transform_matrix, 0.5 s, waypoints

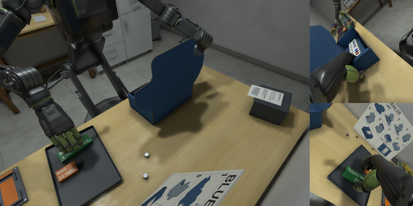R 508 -371 844, 0 -1 -100, 100 3 0, 62, tips 15 9 125, 21 85 125, 4 86 125, -13 86 122, -27 87 109. L 549 121 800, 2 -4 -100, 7 100 -4, 3, tips 17 -46 121, 21 -64 125, 5 -64 124, -13 -63 121, -27 -74 109. Base. Camera 965 -392 1327, -55 47 -70, 68 73 -5
right matrix: -0.033 0.999 -0.004 0.508 0.999 0.033 -0.006 -0.371 -0.006 -0.005 -1.000 0.844; gripper: 0.062; thumb: 0.015 0.009 0.125; index: 0.021 0.085 0.125; middle: 0.004 0.086 0.125; ring: -0.013 0.086 0.122; little: -0.027 0.087 0.109
left matrix: -0.997 0.068 0.024 0.549 0.067 0.997 -0.043 0.121 -0.027 -0.041 -0.999 0.800; gripper: 0.003; thumb: 0.017 -0.046 0.121; index: 0.021 -0.064 0.125; middle: 0.005 -0.064 0.124; ring: -0.013 -0.063 0.121; little: -0.027 -0.074 0.109
base: 0.000 0.000 0.000

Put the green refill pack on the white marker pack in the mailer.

right matrix: -0.039 0.999 -0.004 0.507 0.999 0.039 -0.006 -0.371 -0.006 -0.004 -1.000 0.802; thumb: 0.015 0.008 0.125; index: 0.021 0.086 0.125; middle: 0.004 0.085 0.125; ring: -0.013 0.085 0.122; little: -0.028 0.088 0.109
left matrix: -0.997 0.067 0.026 0.549 0.066 0.997 -0.042 0.121 -0.029 -0.040 -0.999 0.800; gripper: 0.000; thumb: 0.020 -0.074 0.104; index: 0.020 -0.043 0.116; middle: 0.004 -0.055 0.120; ring: -0.012 -0.059 0.119; little: -0.027 -0.072 0.109
